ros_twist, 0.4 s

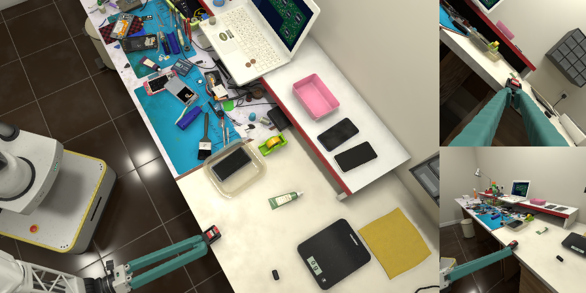R 972 -61 4, 78 62 -10, 54 -57 62, 6. Camera 1048 -115 1179, -8 35 -93, 96 27 1

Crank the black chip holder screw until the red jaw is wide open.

twist: {linear: {x: 0.004, y: -0.004, z: 0.010}, angular: {x: -1.04, y: -0.95, z: 0.00}}
gripper: {position: 0.000}
